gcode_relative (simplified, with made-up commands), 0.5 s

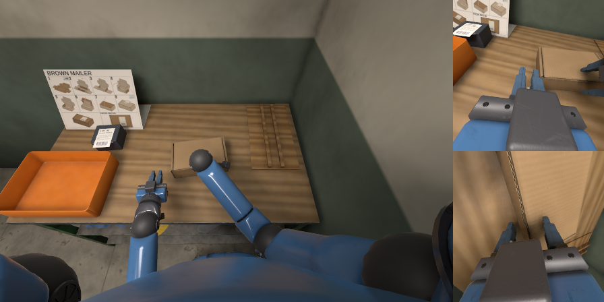R 516 70 896, 42 4 -91, 90 8 43, 58. L 453 251 953, 94 9 -34, 7 -99 -8, 15. Base. Head -3 56. Camera 100 -4 1625, 56 -3 -83, -5 -100 0

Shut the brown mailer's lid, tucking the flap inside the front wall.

T1 G91 G1 X-0.5 Y0.3 Z6.2 A0.1 B0.3 C0.0 S29.9
T2 G91 G1 X15.1 Y4.5 Z0.5 A2.6 B2.9 C-2.9 S0.0
